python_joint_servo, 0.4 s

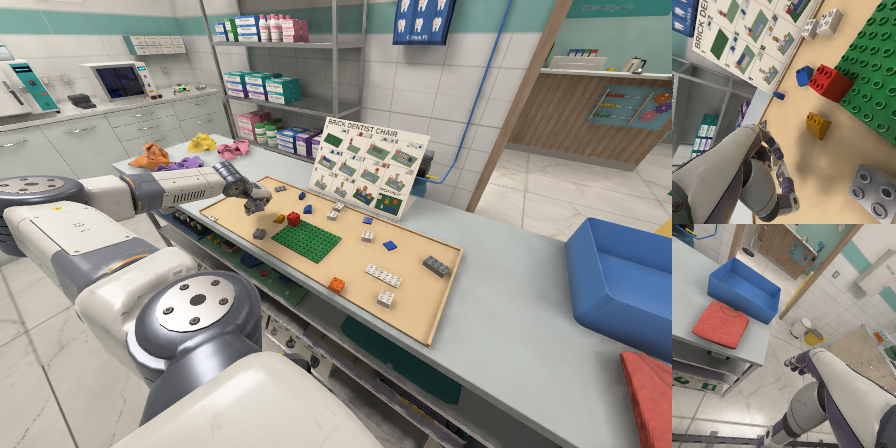R joints -50 79 98 115 94 -100 15, 351 -486 307, 0 0 -100, 100 0 0, 96, tips 15 -12 123, 21 106 124, 4 106 125, -13 107 122, -28 104 102. L joints 79 117 -96 96 65 -36 4, 297 758 43, -12 39 -91, -96 -28 1, 16, tips 17 -25 107, 17 -67 109, 6 -45 63, -10 -42 56, -22 -41 51. Torso joints 654. Base. Head 52 39. Camera 103 67 517, 48 61 -63, 78 -62 0
right.servo_j([-0.867, 1.386, 1.710, 2.010, 1.647, -1.752, 0.261])
right.gripper.move(0.096)
right.move_thumb(0.015, -0.012, 0.123)
right.move_index(0.021, 0.106, 0.124)
right.move_middle(0.004, 0.106, 0.125)
right.move_ring(-0.013, 0.107, 0.122)
right.move_little(-0.028, 0.104, 0.102)
left.servo_j([1.374, 2.037, -1.677, 1.684, 1.142, -0.635, 0.077])
left.gripper.move(0.016)
left.move_thumb(0.017, -0.025, 0.107)
left.move_index(0.017, -0.067, 0.109)
left.move_middle(0.006, -0.045, 0.063)
left.move_ring(-0.010, -0.042, 0.056)
left.move_little(-0.022, -0.041, 0.051)
torso.move(0.654)
base.move(0.000, 0.000, 0.000)
head.move(0.901, 0.682)

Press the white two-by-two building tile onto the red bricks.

right.servo_j([-0.866, 1.389, 1.712, 2.008, 1.647, -1.755, 0.262])
left.servo_j([1.427, 2.028, -1.670, 1.523, 1.661, -0.700, -0.213])
left.gripper.move(0.001)
left.move_thumb(0.017, -0.029, 0.105)
left.move_index(0.018, -0.060, 0.105)
left.move_ring(-0.011, -0.042, 0.056)
left.move_little(-0.021, -0.041, 0.052)
